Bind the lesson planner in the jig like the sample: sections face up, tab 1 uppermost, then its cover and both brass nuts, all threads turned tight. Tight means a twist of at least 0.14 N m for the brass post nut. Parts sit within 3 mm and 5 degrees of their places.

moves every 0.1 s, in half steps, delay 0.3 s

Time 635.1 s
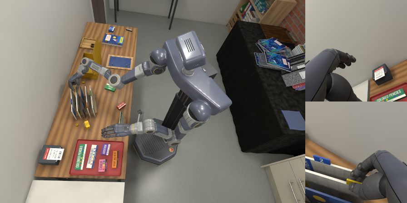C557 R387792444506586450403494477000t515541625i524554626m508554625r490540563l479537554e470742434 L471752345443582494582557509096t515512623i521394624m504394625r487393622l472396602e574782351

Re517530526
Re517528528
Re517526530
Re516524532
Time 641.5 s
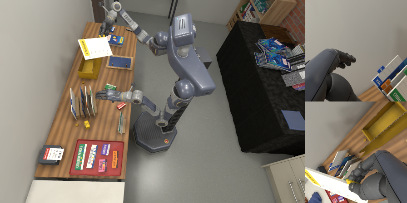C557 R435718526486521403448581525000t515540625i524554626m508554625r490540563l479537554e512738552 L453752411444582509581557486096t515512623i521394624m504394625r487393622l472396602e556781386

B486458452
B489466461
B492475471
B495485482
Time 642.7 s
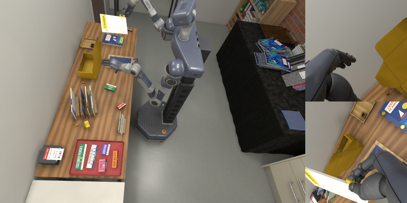C557 R464718590462521410456581538000t515540625i524554626m508554625r490540563l479537554e549738601 L453752475448582523575557467096t515512623i521394624m504394625r487393622l472396602e546781429

R501496494
hold
R504504499
R509524498496502499500
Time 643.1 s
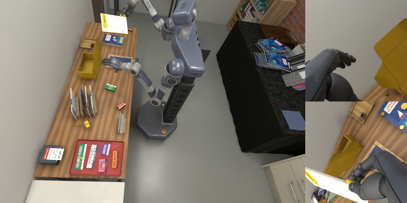C557 R464718591462521410456581538000t515540625i524554626m508554625r490540563l479537554e549738601 L453751476448582523575557467096t515512623i521394624m504394625r487393622l472396602e546781429

R511546494493504497500
R516572491487508493500
R520590490485510493500
R520600490485510493500e535566458
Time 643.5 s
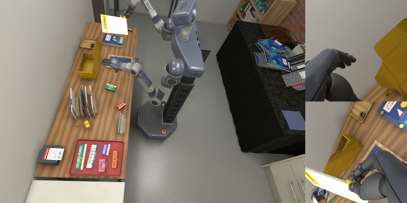C557 R465722591461519410457582537000t515540625i524554626m508554625r490540563l479537554e550740600 L453752476448582523575557467096t515512623i521394624m504394625r487393622l472396602e546781429

R520602490485508493500e535560456
R520602490485508493500
R520600490485510493500
R520602490485510491500
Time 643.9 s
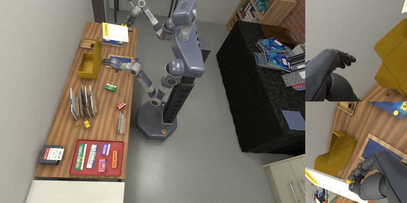C557 R468742589455512411464588530000t515540625i524554626m508554625r490540563l479537554e556754593 L453752476448582523575557467096t515512623i521394624m504394625r487393622l472396602e546781429

R520602490485510491500
R521602488485510491500e520534451
R520602490485508493500
R522600490485508493500
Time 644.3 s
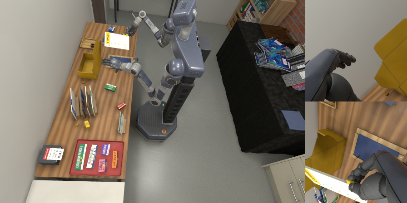C557 R472765588450505414471593522000t515540625i524554626m508554625r490540563l479537554e562766581 L453752476448582523575557467096t515512623i521394624m504394625r487393622l472396602e545782429

R520600490485510491500
R518596489485510491500
R518586489487508493500e505512476
R516566493491506494500
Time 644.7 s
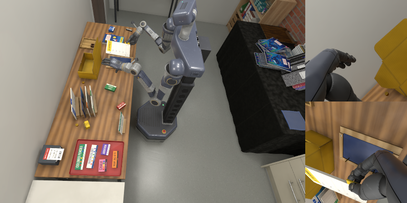C557 R476787586444498417478597513000t515540625i524554626m508554625r490540563l479537554e566773570 L453752476448582523575557467096t515512623i521394624m504394625r487393622l472396602e546781429

R509542496494504497500
R505520495
hold
hold
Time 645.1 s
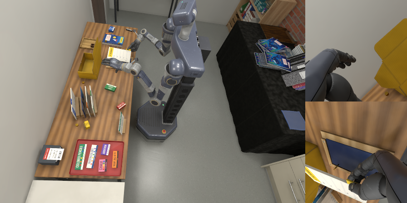C557 R479805585439495421484599506000t515540625i524554626m508554625r490540563l479537554e566776564 L453752476448582523575557467096t515512623i521394624m504394625r487393622l472396602e546782429

R502498500500500500500
R502508502501500496500
R503518505502498492500
R503524505502498490500
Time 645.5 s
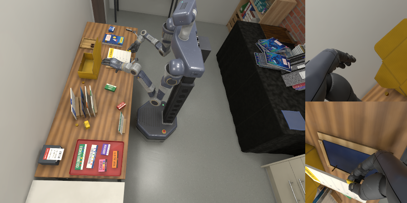C557 R479806584439494421484599505000t515540625i524554626m508554625r490540563l479537554e566776563 L453752476448582523575557467096t515512623i521394624m504394625r487393622l472396602e546781429

R503524505502498490500
R504522503501498494500
R504518501
R502516498
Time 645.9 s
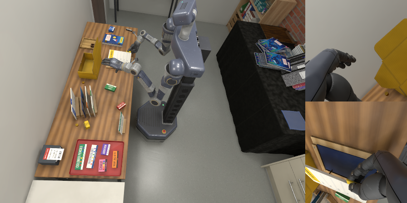C557 R480811586440499420490599506000t515540625i524554626m508554625r490540563l479537554e565775565 L453752476448582523575557467096t515512623i521394624m504394625r487393622l472396602e546781429

R501512496
R501508496
R499504496
R501504494
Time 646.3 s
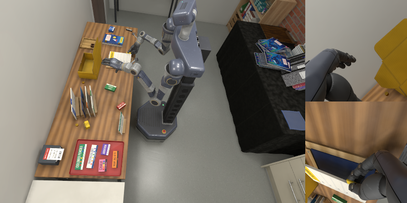C557 R480816586440501420492599507000t515540625i524554626m508554625r490540563l479537554e564775567 L453752476448582523575557467096t515512623i521394624m504394625r487393622l472396602e546781429

R503504494
R503504496
R502506498
R502508498504500501500
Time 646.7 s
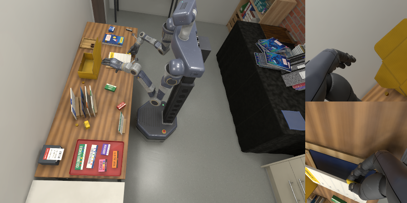C557 R480817586440501420492599507000t515540625i524554626m508554625r490540563l479537554e564775566 L453752476448582523575557467096t515512623i521394624m504394625r487393622l472396602e546781429

R502508498508500500500
R501508496510500500500
R501508496508500502500
R501504496506500501500
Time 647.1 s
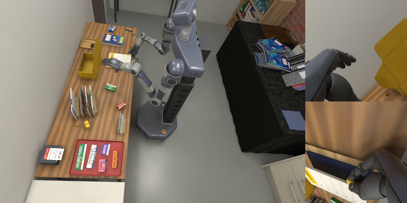C557 R480819586440502420492599508000t515540625i524554626m508553624r490540563l479537554e564775566 L453752476448582523575557467096t515512623i521394624m504394625r487393622l472396602e546781429

hold
R503500496
hold
hold
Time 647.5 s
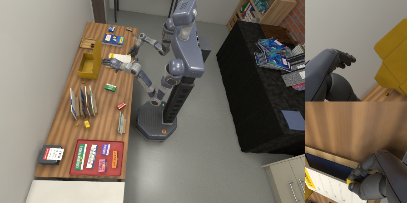C557 R480821585440506420492599514000t516541625i524554627m507553624r490540563l479537554e564776564 L453752476448582523575557467096t515512623i521394624m504394625r487393622l472396602e546781429

hold
R502484500492500500500
R504474503485500501500
R502480502
R500492498
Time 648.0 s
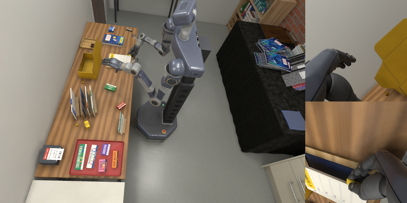C557 R480821585440506420492599514000t516541625i524555627m507553624r490540563l479537554e565776564 L453752476448582523575557467096t515512623i521394624m504394625r487393622l472396602e546781429

R501496496498500500500
R500498498
hold
R500498502500500502500
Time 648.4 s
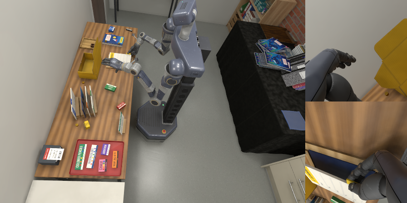C557 R480818586440501420492599507000t515540625i524554627m508554625r490540563l479537554e564775566 L453752476448582523575557467096t515512623i521394624m504394625r487393622l472396602e546781429

R502496502e504496509
R504496501e505496507
R506498499
R506498499
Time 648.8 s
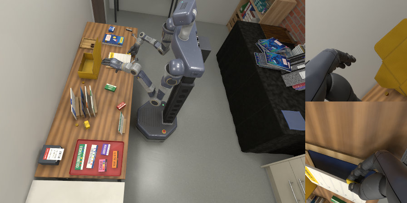C557 R479818586440501420493600507000t515540625i524554627m508554625r490540563l479537554e564775566 L453752476448582523575557467096t515512623i521394624m504394625r487393622l472396602e546781429

R505498497
R503498494
R503498494
R503498494
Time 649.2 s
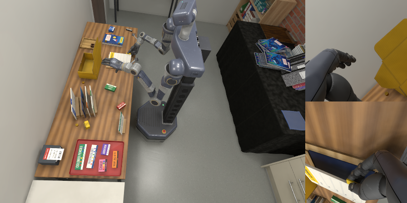C557 R480818586440501420492599507000t515540625i524554627m508554625r490540563l479537554e564775567 L453752476448582523575557467096t515512623i521394624m504394625r487393622l472396602e546781429

R501498496
R498498498
R498500500
R500502500
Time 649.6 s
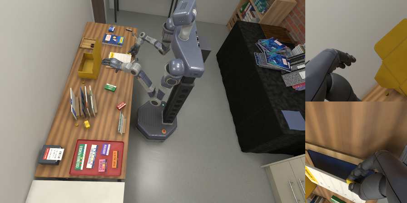C557 R480818586440501420492599507000t515540625i524554627m508554625r490540563l479537554e565775566 L453752476448582523575557467096t515512623i521394624m504394625r487393622l472396602e546781429

R502506498504500501500
R503508496508500502500
R501510494508500502500
R501508494508500500500
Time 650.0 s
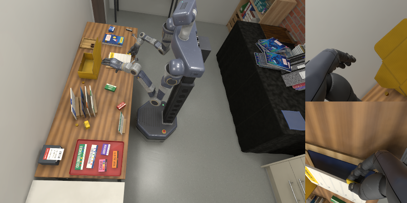C557 R480818586440501420492599506000t515540625i524554627m508554625r490540563l479537554e564775567 L453752476448582523575557467096t515512623i521394624m504394625r487393622l472396602e546781429

R503506496506500499500
hold
hold
hold
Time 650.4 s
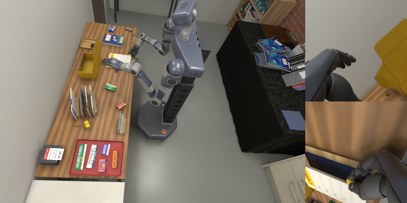C557 R480821585440505420492599512000t516541625i524554627m507553624r490540563l479537554e565776565 L453752476448582523575557467096t515512623i521394624m504394625r487393622l472396602e546781429

hold
hold
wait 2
R502486502494500501500
R502476502487500502500
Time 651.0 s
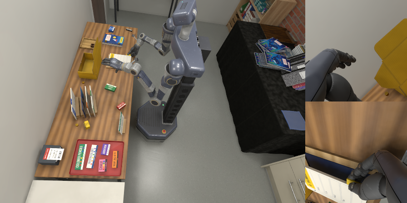C557 R480821585440506420493599513000t516541625i524555627m507553624r490540563l479537554e565776565 L453752476448582523575557467096t515512623i521394624m504394625r487393622l472396602e546781429

R502480500490500500500
R501490496
R499496496
R496498497500500502500
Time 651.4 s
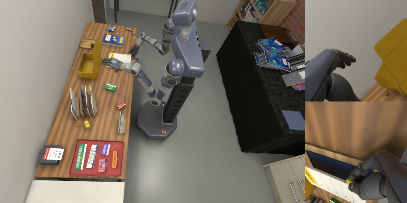C557 R480818586440501420492599507000t516540625i524554627m508554624r490540563l479537554e564775566 L453752476448582523575557467096t515512623i521394624m504394625r487393622l472396602e546781429

R498498500
R502498502
R503498505
R506498503
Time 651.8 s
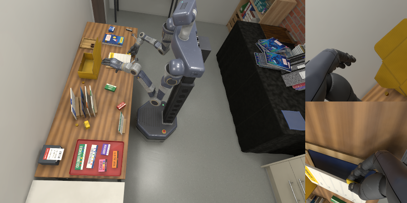C557 R479818585440501420492599507000t516540625i524554627m508554625r490540563l479537554e564775566 L453752476448582523575557467096t515512623i521394624m504394625r487393622l472396602e546781429

R508498502
R509498498
R507498495
R505498493
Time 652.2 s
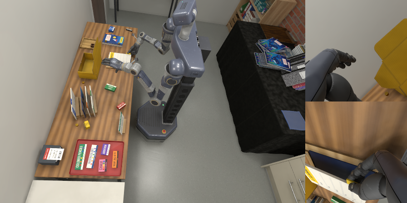C557 R480818586440501420492599507000t515540625i524554627m508554625r490540563l479537554e564775567 L453752476448582523575557467096t515512623i521394624m504394625r487393622l472396602e546781429

R503496493
R502496492
R499498496
R496500501
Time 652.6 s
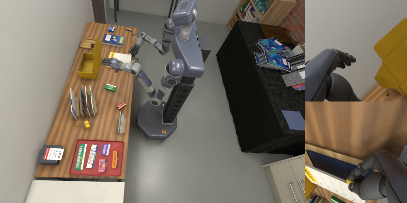C557 R481818586440501420492599507000t515540625i524554627m508554625r490540563l479537554e564775566 L453752476448582523575557467096t515512623i521394624m504394625r487393622l472396602e546781429

R498500502
R500502500
R502506498504502501500
R503508496508502502500
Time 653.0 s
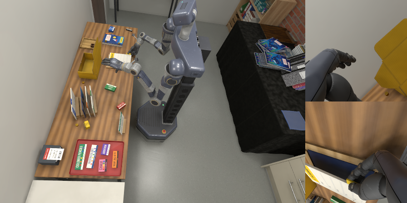C557 R480818586440501420492599507000t515540625i524554627m508554624r490540563l479537554e564775566 L453752476448582523575557467096t515512623i521394624m504394625r487393622l472396602e546781429

R501510494508500502500
R501510494508500500500
hold
hold
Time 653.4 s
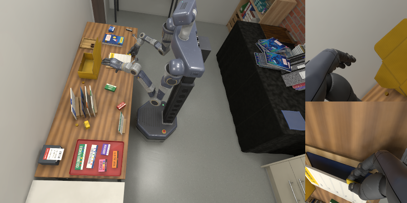C557 R480820586440504420492599511000t516540625i524554627m508554624r490540563l479537554e564775565 L453752476448582523575557467096t515512623i521394624m504394625r487393622l472396602e546781429

hold
Rt501514495i498493498m499495498 L509498473500498500500
R501498496502498500500t499500500i500499500m500499500 L515498446500496500500
R501498494510498500500t500498500i500501500m500501500 L520498420500494500500
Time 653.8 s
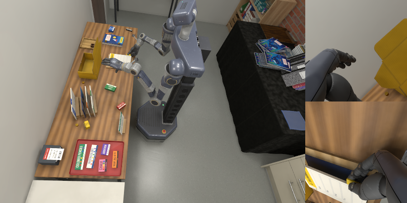C557 R480821586440506421493599513000t516541625i524554627m507553624r490540563l479537554e565776564 L453752476448582523575557467096t515512623i521394624m504394625r487393622l472396602e546781429

R501500494518500500500t500497499i500504500m500503499 L525500401500494500500
R501502494527500499500t500497499m500504499 L527500391500494500500
R501502494535498501500t500493499i500509499m500509500r500500501l500500501e499518451 L527500391500492500500
R501502496541498500500t499492500i500512499m500511501r500500502e490522435 L527500393500492500500
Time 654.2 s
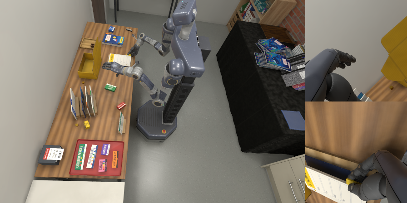C557 R480822585440510420493598518002t516538625i525556627m508554625r490540563l479537554e565776564 L456751463447582521576557469096t515512623i521394624m504394625r487393622l472396602e550782428

R499504496543500498500i499508498m500510502l500501504 L527500391500492500500
R501506496537500499500t499498500i499501498m499510502r500500502e490514437 L527500391500492500500
R500508498531500500500i500496499m499511502l500501502 L527498395500492500500
R498508502521500498500i500496500m498511502r500501501l500501501 L524500399500494500500
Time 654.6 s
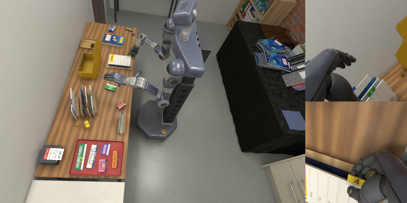C557 R480823585441531425493590544017t515531624i524567626m507560623r490540564l479537555e565780554 L462752439446582519577558473096t515512623i521394624m504394625r487393622l472396602e558783428

R492506509511500498500i500496500m499512503l500501501 L523500405500494500500
R487506516i500497500m499514504 L518498428
R482506519500500500500i500497500m500515504l500500501 L513498454500496498500
R480506519m500515504 L507498477
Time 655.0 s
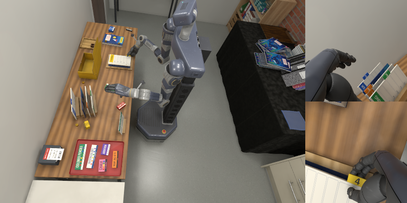C557 R479824585442547433494579561017t515530624i524565625m506560623r490540566l479539558e564782543 L467752416444581516578558478096t515512623i521394624m504394625r487393622l472396602e557783428

R481500515i500499500m500510503
R488482512i500501500
R495460507m501507503 L502500500
R498432498502498502500m501495499
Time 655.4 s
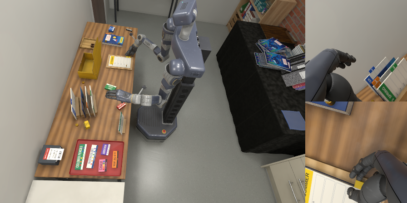C557 R475824589442547434494578562019t515530624i524562625m505567624r490541566l478539559e563781549 L469751407444582515579558480096t515512623i521394624m504394625r487393622l472396602e552782426

R499416484503492505500m501489498
R497428451509482508500m500489498
R496452418514474511500
R493472399516470513500
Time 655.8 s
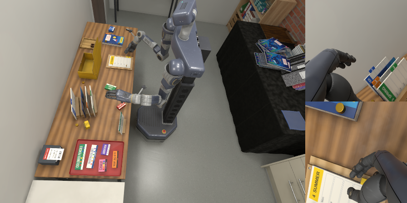C557 R473813589442547434492578562022t515530624i524563625m506572627r490541566l478539559e562780552 L469751407445582515579557480096t515512623i521394624m504394625r487393622l472396602e552782426

R492478393515468515500
R494480393516468513500
R494482395516468513500
R494482395516468513500
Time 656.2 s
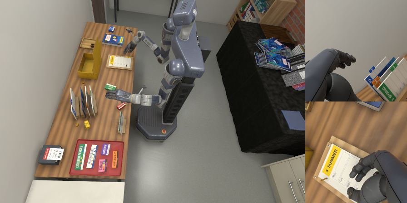C557 R472804571452551428474570567018t515530624i524563625m506563626r490541566l478539559e563782543 L469752407445582515579557480096t515512623i521394624m504394625r487393622l472396602e552782426

R494482395518468514500
R494482395518470514500e513492443
R492482396516470513500e513492452
R487480398515468515500
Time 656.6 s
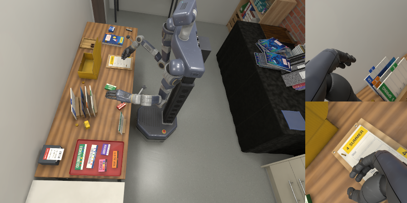C557 R471800547465556425452558566018t515530624i524563625m506563626r490541566l478539559e565782529 L469752407445582515579557480096t515512623i521394624m504394625r487393622l472396602e552782426

R483480397516468513500
R477482398516468513500
R468482402518468514500
R464482403518470514500
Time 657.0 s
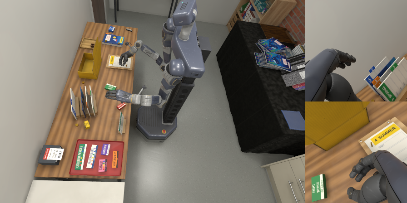C557 R469797524476563426431543558018t515530624i524563625m506563626r490541566l478539559e568781519 L469752406445582515579557480096t515512623i521394624m504394625r487393622l472396602e553782426

R459484406516470513500
R452486409514470513500
R446484412516470513500
R440482413516472513500
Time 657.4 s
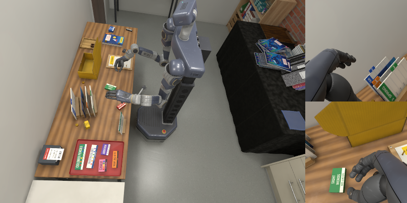C557 R462793502487571431415529545018t515530624i524563625m506563626r490541566l478539559e564782536 L469752407445582515579557480096t515512623i521394624m504394625r487393622l472396602e553782426

R437480414514472513500
R435480414514472513500e375440494
R435480416516472513500e382436477
R435480416514472513500e395434461
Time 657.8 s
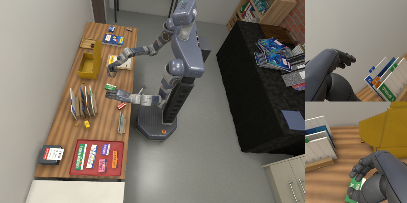C557 R450790483496578438405516527018t515530624i524563625m506563626r490541566l478539559e537775557 L469752407445582515579557480096t515512623i521394624m504394625r487393622l472396602e553782426

R435480416514472513500
R435480416514472513500
R435478416514472513500
R436480418514474513500
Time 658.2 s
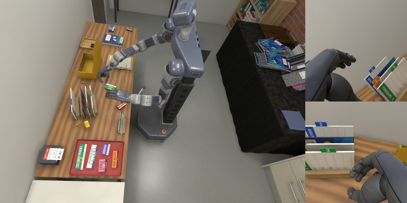C557 R436787464501585447400505506018t515530624i524563625m506563626r490541566l478539559e511761553 L469752407445582515579557480096t515512623i521394624m504394625r487393622l472396602e553782426

R443480426514476513500
R456484443510482510500
R471486462505488507500
R485492485502494502500
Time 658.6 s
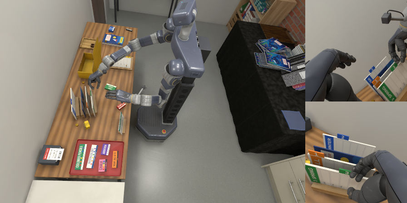C557 R422783446504591458401497485018t515530624i524563625m506563626r490541566l478539559e496747537 L469752406445582515579557480096t515512623i521394624m504394625r487393622l472396602e553782426

hold
R501498504
hold
hold
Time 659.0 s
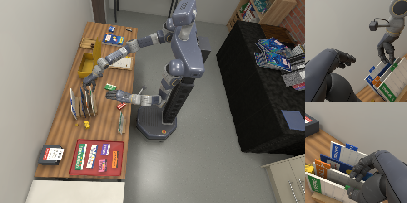C557 R416782438504593462403494476018t515530624i524563625m506563626r490541566l478539559e493739524 L469752406445582515579557480096t515512623i521394624m504394625r487393622l472396602e553782426

hold
R501498504
R501500506 L503498505
hold
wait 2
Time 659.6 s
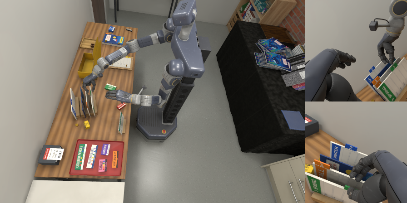C557 R416782439503592462403494476018t515530624i524563625m506563626r490541566l478539559e493739524 L469752406445582515579557480096t515512623i521394624m504394625r487393622l472396602e553782426

R502516500500500502500
R500534500
R500536500e504504491
R502528500
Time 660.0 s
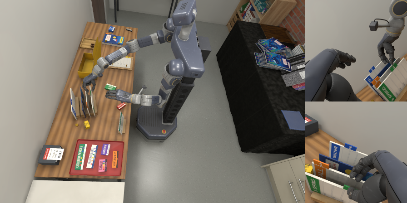C557 R416782439503592462403494476018t515530624i524563625m506563626r490541566l478539559e493739524 L469752407445582515579557480096t515512623i521394624m504394625r487393622l472396602e553782427

R502524502
R504524503
hold
hold
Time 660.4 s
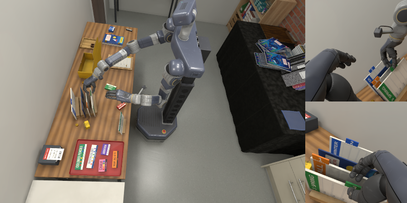C557 R416789439503592462403493476018t515530624i524563625m506563626r490541566l478539559e494741523 L469752407445582515579557480096t515512623i521394624m504394625r487393622l472396602e553782427

R502498500
hold
hold
R504498503
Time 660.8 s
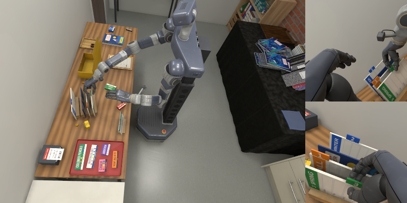C557 R416792439503592462403493476018t515530624i524563625m506563626r490541566l478539559e494742522 L469752407445582515579557480096t515512623i521394624m504394625r487393622l472396602e553782427

hold
Rt502514498i497490497m498489495
Rt505525491i498489496
Rt505526488i498489496m499489495
Rt505525486i499489495m501490494
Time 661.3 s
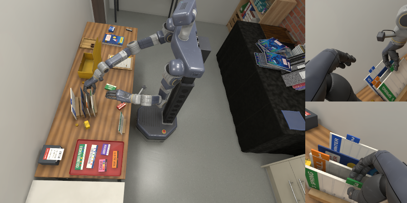C557 R416792439503592462403493476017t515531624i524563625m506563625r490541566l478539559e494742522 L469752407445582515579557480096t515512623i521394624m504394625r487393622l472396602e553782427

Rt504525485
Rt504525485
hold
hold
